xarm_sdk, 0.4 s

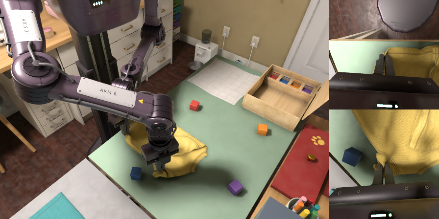R 495 -99 45, 3 -4 -100, 23 97 -3, 4. L 274 -100 28, 1 -10 -100, -7 99 -10, 3. Base. Camera 832 -352 759, -54 44 -72, 64 77 -1
right.set_servo_cartesian([495.3, -99.0, 45.2, -178.1, 2.0, 166.9])
right.set_gripper_position(34)
left.set_servo_cartesian([273.7, -99.8, 27.7, -174.5, 0.0, -176.2])
left.set_gripper_position(23)
base.move(0.0, 0.0, 0.0)

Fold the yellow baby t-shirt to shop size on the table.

right.set_servo_cartesian([491.7, -73.7, 67.4, -176.0, 2.7, 176.4])
right.set_gripper_position(0)
left.set_servo_cartesian([272.6, -89.9, 37.9, -169.2, -0.1, -175.4])
left.set_gripper_position(0)
base.move(-0.1, 0.0, 0.0)
